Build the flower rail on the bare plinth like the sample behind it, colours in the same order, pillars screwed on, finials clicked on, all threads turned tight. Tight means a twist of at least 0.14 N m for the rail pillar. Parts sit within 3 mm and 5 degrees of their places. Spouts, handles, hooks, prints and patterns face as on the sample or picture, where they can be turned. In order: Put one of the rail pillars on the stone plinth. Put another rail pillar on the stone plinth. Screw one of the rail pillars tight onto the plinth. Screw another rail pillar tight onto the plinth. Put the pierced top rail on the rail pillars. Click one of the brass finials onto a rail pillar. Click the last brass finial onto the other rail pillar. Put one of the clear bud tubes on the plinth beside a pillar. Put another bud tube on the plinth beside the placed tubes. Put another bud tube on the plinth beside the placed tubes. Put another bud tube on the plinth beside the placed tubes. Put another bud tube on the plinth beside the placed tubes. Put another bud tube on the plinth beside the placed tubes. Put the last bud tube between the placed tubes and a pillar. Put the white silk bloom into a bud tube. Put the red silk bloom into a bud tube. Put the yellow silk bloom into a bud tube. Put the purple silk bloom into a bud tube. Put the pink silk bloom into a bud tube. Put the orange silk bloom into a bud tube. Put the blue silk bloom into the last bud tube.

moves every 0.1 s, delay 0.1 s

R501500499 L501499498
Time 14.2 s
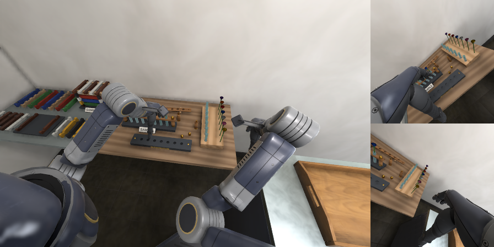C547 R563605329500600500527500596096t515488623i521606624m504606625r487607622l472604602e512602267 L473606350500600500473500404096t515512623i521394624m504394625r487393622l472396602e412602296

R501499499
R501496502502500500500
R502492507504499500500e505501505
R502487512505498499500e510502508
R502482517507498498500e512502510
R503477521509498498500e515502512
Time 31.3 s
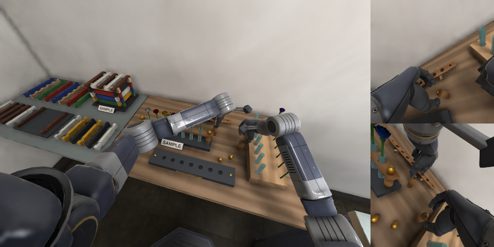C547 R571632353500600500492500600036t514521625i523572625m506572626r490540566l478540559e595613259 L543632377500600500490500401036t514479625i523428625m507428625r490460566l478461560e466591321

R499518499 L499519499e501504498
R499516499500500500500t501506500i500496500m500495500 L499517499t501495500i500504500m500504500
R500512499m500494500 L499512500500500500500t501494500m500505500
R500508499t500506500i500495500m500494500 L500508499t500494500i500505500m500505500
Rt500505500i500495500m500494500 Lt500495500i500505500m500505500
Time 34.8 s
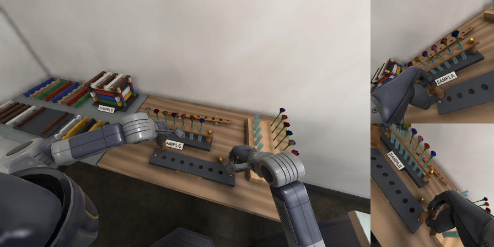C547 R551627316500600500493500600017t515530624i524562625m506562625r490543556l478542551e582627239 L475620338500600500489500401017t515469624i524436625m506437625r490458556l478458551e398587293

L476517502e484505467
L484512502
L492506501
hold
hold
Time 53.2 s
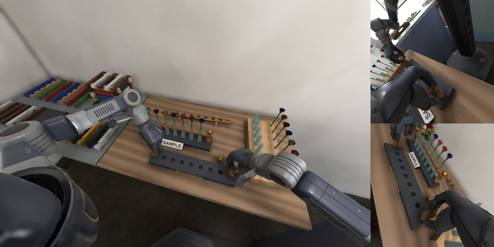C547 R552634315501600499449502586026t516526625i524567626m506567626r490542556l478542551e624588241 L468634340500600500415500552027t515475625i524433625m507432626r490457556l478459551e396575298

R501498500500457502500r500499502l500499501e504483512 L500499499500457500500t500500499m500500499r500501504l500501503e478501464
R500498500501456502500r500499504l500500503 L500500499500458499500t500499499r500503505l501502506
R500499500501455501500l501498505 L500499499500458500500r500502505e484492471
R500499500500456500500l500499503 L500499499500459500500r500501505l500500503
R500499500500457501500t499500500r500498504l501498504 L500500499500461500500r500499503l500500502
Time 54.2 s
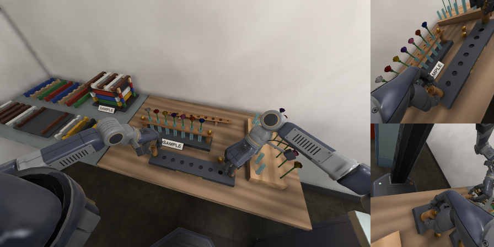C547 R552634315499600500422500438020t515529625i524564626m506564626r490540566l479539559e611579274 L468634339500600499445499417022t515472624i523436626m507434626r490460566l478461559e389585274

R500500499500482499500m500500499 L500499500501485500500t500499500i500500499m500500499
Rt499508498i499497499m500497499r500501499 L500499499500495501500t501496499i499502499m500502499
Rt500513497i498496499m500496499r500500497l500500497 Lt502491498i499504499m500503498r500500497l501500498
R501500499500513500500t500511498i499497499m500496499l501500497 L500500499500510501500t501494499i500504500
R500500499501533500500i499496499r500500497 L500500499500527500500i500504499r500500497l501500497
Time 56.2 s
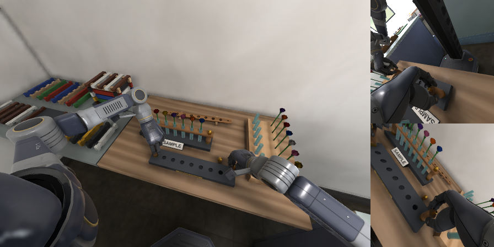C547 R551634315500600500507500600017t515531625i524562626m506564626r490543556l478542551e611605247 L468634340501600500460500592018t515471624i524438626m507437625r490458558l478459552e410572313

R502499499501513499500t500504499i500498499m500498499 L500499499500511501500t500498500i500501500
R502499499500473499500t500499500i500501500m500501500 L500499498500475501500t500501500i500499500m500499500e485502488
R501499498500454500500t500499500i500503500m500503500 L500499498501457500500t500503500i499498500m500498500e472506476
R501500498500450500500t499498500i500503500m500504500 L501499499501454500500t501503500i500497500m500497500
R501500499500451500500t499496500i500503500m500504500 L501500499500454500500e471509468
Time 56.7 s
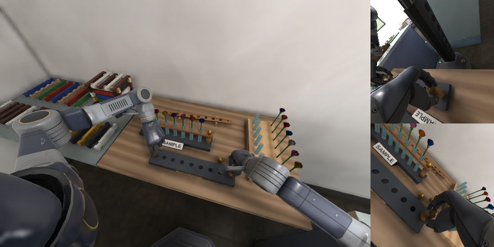C547 R552634315500600499489501599022t516529625i525565626m506566626r490543556l478542551e619596243 L467634340499600500444500583023t515473624i524436626m507435626r490458558l478459552e404572307

R501499500500454501500i500503500m500503500 L500500499500454499500t500501500i500497500r500500502l500500502
R501499500500456501500m500501500r500500501 L499499499500455499500r501502503e474505463
R501498500501457501500i499501500m500499500r500499502l500500503 L500499499500456500500r501503504l501502503
R501498500501457502500t500501500i499500500r500498506l500499504 L500499499500457500500r500502504l500501503e481498467
R500498500500457502500i499499500r500499504l501498506 L500499499500459500500r500500502l500500503
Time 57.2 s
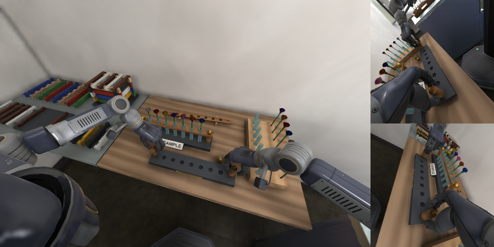C547 R552634315502600499423502564028t515525625i524568626m506568626r490542557l478542552e626582244 L468634340500600500402500520026t515474624i524432626m507433626r490460561l478459555e392574292

R500499500500457501500 L500499499500461500500r500500502l500500503e487490476
R500499500500458500500t500501500r500500502l500500502 L500500499500462500500r500500502
R500499500500459500500t500500499l500500502 L500500499500463500500
R500500499500458500500r500500502 L501500498500464500500r500500502e496506487
R500500499501456500500t499504500i500496500m500497500r500499504l501499502 L501499498500464500500t500498500i500504499m500504499r500499502l501501501e502529487
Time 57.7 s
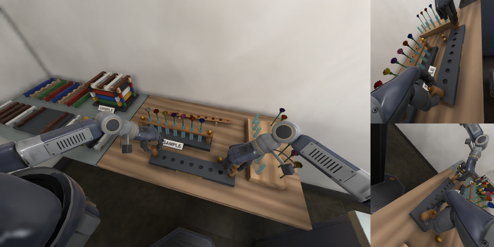C547 R552633315500600499402500482026t516526625i523567626m506568626r490541563l478540558e619580262 L467634340499600499417499444027t515474624i524432626m507433626r490461565l478460559e385570278

R500499499500453500500t499505500i500493500m500494500 L500499500501462500500t500495500i500507499m500506499r500499501
R500499499500452500500t500505500i500493500e473489539 L499499501501461500500i500506500
R500500499500467500500t500501500i500493500m500499500 L499499500501472500500t500496500i500502500m499500500
R500500499500486500500t500504499i500497499m500498499 L499499500500488500500t500498499m499502499
R501500499500496500500t500509497i499496498m500497498r500501498l500500498 L499499499500497501500t501493498i499502499m499504498r500500498l500500498
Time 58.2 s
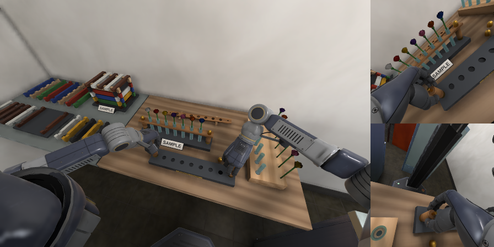C547 R552633315500600500438500421019t516528625i524561627m506564626r490540566l479539560e609576277 L468633339501600500463500407020t515471625i524437626m506435626r490460566l479461560e389585275

R501500499500500500500r500500497 Lt501491497i499504498m500506498r500500497l500500497
R500500499500517499500r500500497l501500497e510502488 L500500499500513500500i499505498l501500497
R500500499501537499500t500508498r500500497 L500500499500530500500t500492498i499506499r500500497l501499497
R500499499501546500500m500496499r500500497l501500497e526509463 L500499498500538500500t500493498i499505499m500503499r500500497
R501499499500547501500i500495498r500500497 L500499499500538500500t499492498m500504499r500500497l500500498e496471510
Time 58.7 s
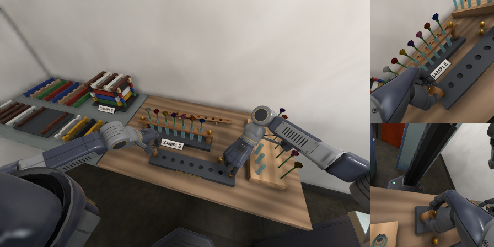C547 R552634315501600500416501446018t515530624i524562626m506564625r490540562l479539557e616579268 L468634339499600500439499421018t516470624i524437625m506437625r490460562l479460556e386574277

R501499499500545501500r500500497l500500498 L500500500500537500500i499506498r500500497l500500498
R500499499500543500500t501508498l500501498 L500499500500538499500l500500498
R500499499501543500500t502510498i498494499m499494498r500501498e514502465 L500499499500539499500r500499497l500499498
R501499500501544500500r500501498l500501498 L500499499500540499500
R501499499500545500500 L500499499500542500500
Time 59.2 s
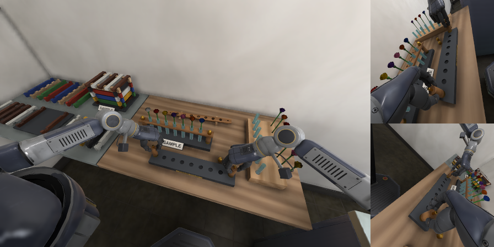C547 R552634315500600500404500527018t515530624i524562626m506564625r491540559l479540553e625581248 L468634340500600500402500480018t515470624i524437625m506437625r491460558l479460552e389574284

R501500499500544500500i499493498r499501498e504503480 L500499499500543500500t500495499i499504499m500503499r499499499l500499499e518503534
R501500499500542500500 L501499499500543500500r499498500l500499500
R501500499500542500500r499501499l500501499 L500499499501544500500e524496537
R501500499500544500500e487530500 L500499499501545500500l500500501
R501499500500547500500 L500499499500546500500
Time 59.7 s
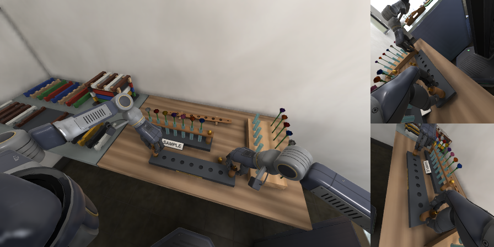C547 R552634315500600499452500588017t515531624i524562626m506564625r490542557l479541551e624589241 L468634340500600500418500558019t515471624i523437625m506437625r490458557l478458552e400574303

R501499500500549499500r500502499 L500499499500546500500e532490535
R501499500500551499500 L500499499500546501500
R501499499501550499500 L500499499500545501500
R502499498501534499500 L500499499500531500500e520492516
R502499498500514499500
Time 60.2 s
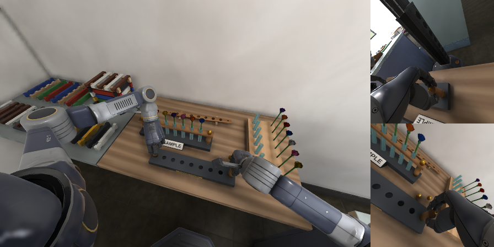C547 R551633315499600500532500595017t515530625i524562626m506563625r490543556l478541551e609604253 L468634340500600500482500598019t515471624i523437625m506437625r490457557l478459552e413570316

hold
hold
R502499499500478500500t500506499i499496499m500497499e520486484 L501499498500481500500t499496499i500502499m500502499
R502500499500457500500t500501500i500499500m500499500 L501499498500462500500t500499500i500501500m500501500
R501500498500450500500t500499500i500502500m500502500e538467465 L500499498500454500500t501501500i500499500m500499500
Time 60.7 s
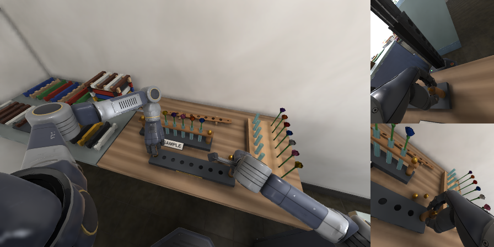C547 R552633315500600500533500594018t516530625i524562626m506562625r490543556l478541551e609604253 L468633339500600500482500598019t514470624i523437625m506437625r490457557l478459552e413569315

R501500498500450500500t499498500i500503500m500504500 L500500499500454500500t501503500i500497500m500497500
R501500498500451500500t499497500i500503500m500504500 L500500499500454500500i500497500e471506468
R501500498500453501500t499496500i500503500m500504500 L500499499500454500500t501501500
R501499499500456501500t500498500m500502500 L500499499500456500500i500498500m500498500r500502502l500500502
R501498501500459501500i500502500r500499501l500500501 L500499499501458500500m500499500r500502504l500500503e478503465
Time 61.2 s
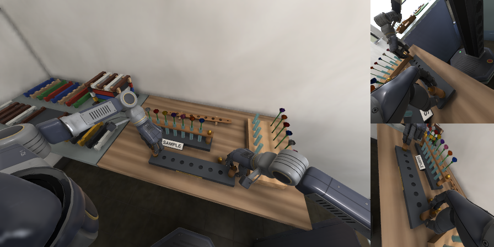C547 R552634315501600499446502584026t516526625i525566626m506567625r490543556l478541551e625584242 L468634340500600500413500550025t515474624i524434625m506434625r490457557l478459552e397574299

R501498501501459502500i499501499m500499500r500499502l501498503e498494514 L500499499500459500500r500501503l501502505
R501498500501457502500t499501499r500498506l500498505 L500499499500459500500r500500502l500501503
R500499499500457501500r500499504l500499503 L500500499500460500500r500500502e487491475
R500499499500457500500i500499500r500497504l500500502 L500500499500461500500r500500502l500500502
R500500500500457500500r500498503l501500502 L500500498500462500500r500500502e493495484
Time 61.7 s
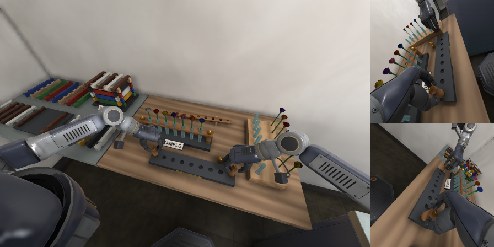C547 R552634315500600499401500513027t515526624i524568625m506567625r490541561l478539555e623580255 L467634340499600500405499467026t515474624i524433625m506433625r490459562l478460557e386571281

R500500500500456500500r500499503 L501499498500463500500r500500502e499522482
R500499499500453500500t500503500i500496500m501496500r500501503l501500503 L501499499500462500500t500496500i500504500m500504500r500500503l501501501e504537484
R500499499500451500500t500504500i500495500m501495500 L500499500501460500500t500495500m500505500
R500500499500454500500i500494500m500495500l500500502e473490538 L499499501501462500500t500495500i500505500m500505500
R500500499500471500500t500499501i500494500m500500499r500500501 L499499500501475500500t500501500i500505500m500500499
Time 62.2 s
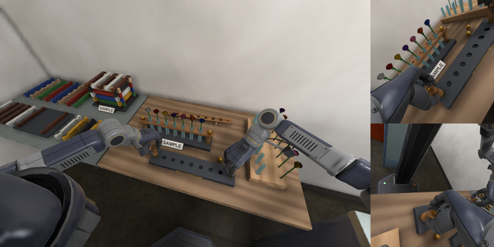C547 R552634315500600500426500433021t515528624i524563626m507564626r490540566l479539559e611576276 L468634339500600500450500413020t515471624i524436625m506435626r490459566l479461560e389586274

R501500499500489500500t500502499i500499499m500498499 Lt501497499i500501500m500502499
R501500499501497500500t500507498i499498499m500497499r500500499l500500499 L500500499500498501500t501492498i499502499m500504498r500500498l500500499
R501500499501502500500r500500497l501500497 L500500499500502501500r500500497l501500497
R501499499500521500500t501506499i499497499m500496499 L500500499499516500500
R500500499500540500500r500500497l501500497e523508470 L500500499499532500500r500500497l501500497
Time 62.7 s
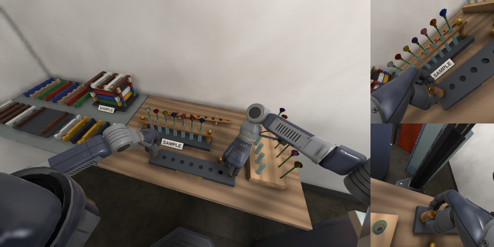C547 R552633315500600500436500423019t515529624i524562626m506563625r490540564l479539558e611576275 L468634340500600500459500409019t515470624i524437625m506436625r490459564l479461558e389585274

R500500499500548500500r500500497 L500499499500538500500i500503499r500500497
R501499499500549500500t501507498i500496499r500500497l500500498e524508459 L500499499501539500500t500492498i500504499m500504499l500500498
R501499499500547500500t501508498m499495498r500500497l500500498 L500499499500539500500i499505499r500500497l500500498e500487512
R501500499501545500500t501508498i499496499r500500497l500501498 L500499500500539499500t499492498l500499498
R501500499501544500500l500501498e515499465 L501499499500540499500r500499497l500499498
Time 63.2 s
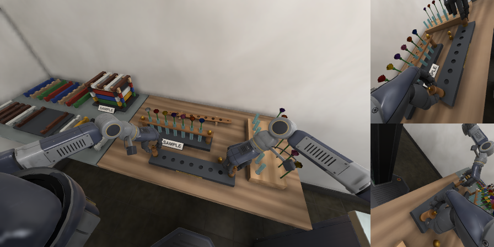C547 R552634315500600499400500492018t515530624i524562625m506563625r490540560l479539554e621579258 L467634340499600500413499450018t516469624i524436625m506436625r490460560l479461555e386573278

R501499499500544500500r500501498l500501498 L501499499501541499500
R501500499500543500500e507500476 L501499499500542499500r500499498l500499498
R501500498500542500500e498523477 L501499499500543500500
R501500498500543500500r499501499l500501499e490537481 L501499499501544500500
R501500499500544499500 L501499498501545500500r499499499l500499499
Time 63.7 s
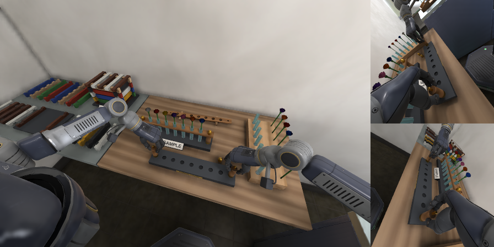C547 R552634315500600499426500567018t515530624i524562625m506563625r490541557l478541552e626583243 L468634340500600500403500525018t516470624i523436626m506437625r490459557l478459551e394577292

R501499499500545499500 L500499498500546501500e529489540
R501499499501548499500r500502499 L500499499500547501500
R501499499501550500500 L500499499500547500500
R501499499500551500500e466529534 L500499498500546500500e531489529
R501499499500539499500t500505499i500497499m500496499 L500499498500535501500t499494498i500503499m500502499r500499500e524484522
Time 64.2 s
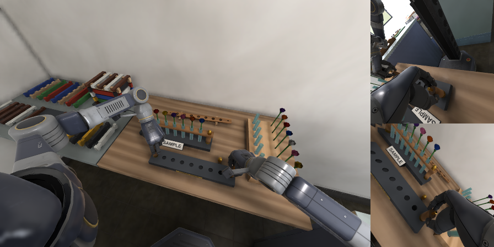C547 R551634315499600500503500600018t515530624i524562626m506563625r490543556l478542551e614602245 L468634340501600500456501590018t516470624i523437626m506437625r490458556l478458551e408573311

R501499499500501499500t500501500i500499500m500499500r500499500e503495504 L500499498500500501500t500499500i500501500m500501500r500499500
R502499499500466499500t500499500i500501500m500501500e529477478 L500499498501468500500t500501500i500499500m500499500r500501500e480503484
R501499498500452500500t500498500i500503500m500503500 L500499498501455500500t500502500i500497500m500498500r500501500
R500500498500450500500i500503500m500504500 L500499499500454500500t501502500i500496500m500497500e471508471
R500500498500451501500 L501499500500454499500
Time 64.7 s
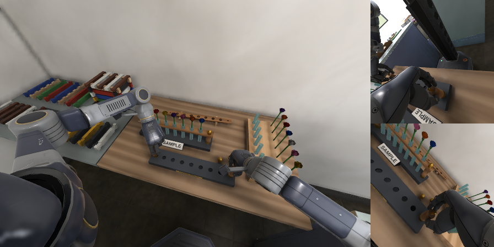C547 R552634315501600499484501599023t516527624i524565626m506565625r490542556l478542551e620594243 L468634340500600500439500580023t515473625i524435626m506435625r490458556l478458551e403572306

R501499499500454501500 L500500500500454500500e473506465
R501499500500457501500 L500500499500456500500r500500502l500501501
R501499500501459501500 L500499499500458500500r500500503l500501503e479500467
R501498500501458502500 L500499499500459500500r500501503l501503504
R500498500500457501500 L500499499501460500500t499500500m500499500r500501506l501501505e484493471
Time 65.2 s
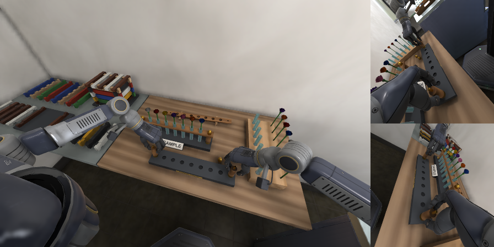C547 R552634315501600499421501561025t515527624i524566626m506567625r490542556l478542551e626580244 L468634340500600500401500516026t516474625i524433626m506433625r490458558l478459552e392574291

R500499500500458501500 L500499499501462500500l501500503
R500500499500460501500i500501500r500499502l500499502 L500499499500463500500r500500504l500500502e490483484
R500500499500460500500m500501500r500499504l500499503 L500500499500464499500r500500502l500500502
R500499500501458500500l501497504 L501500498500465499500r500500502e498512487
R500499499500456500500t500503500i500495500m501496500r500499508l501498507 L501500498500464500500t500496500i500504500m500504500r500500502l501500502e503540484
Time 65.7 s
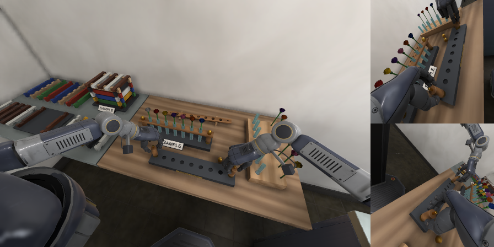C547 R552634315500600500402500480026t515527624i524567626m506567625r490541559l478541553e619580263 L467634340499600500418499443026t515474625i524433626m506432626r490459564l478461558e385570278

R500500499500453500500t500505500i500493500m501495500 L500499500500462500500t500494500i500506500m500505500
R500500499500453500500i500493500m500495500e473488539 L499498501500462500500i500506500m500506500
R500500499500469500500t499499500i500493500m500500499 L499499501501474500500t500500499i500506500m500501500
R500499499500488499500t499504499i499497499m500498499 L499499500501489501500t501495499i499503499m500503499
R501500499501497500500t500509498i499496498m500496499r500501498l500501498 L499499499500497501500t501490497i499503498m500504497r500500497l500500498
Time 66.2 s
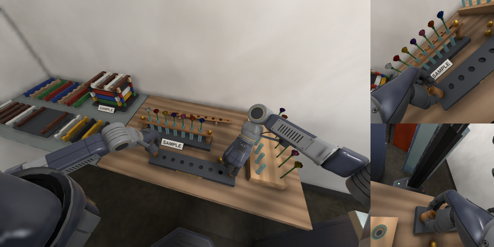C547 R552633315500600499439499421020t516528625i525561627m506564625r490540566l479539560e609575278 L468633340501600500463500407020t515472625i524438626m506436626r490459566l479461559e389585275

R501500499501501500500t500508498i499497498m500497499r500500497l501500497 L500499499500500501500t501488497i499504498m500505498
R500500499500519500500r500500497l501500497 L500500499500515500500i499506498r500500497l501500497
R500500499500538500500m500497499r500500497l501500497e521509472 L500500499500531500500t501493499i499505499m500504499r500500497
R501499499500546500500i499496499r500500497 L500499499500537500500t500492498l501499498e490462505
R501499499500547500500t501507498r500500497l500500498 L500499499500538500500t500491498i499506499r500500497l500500498
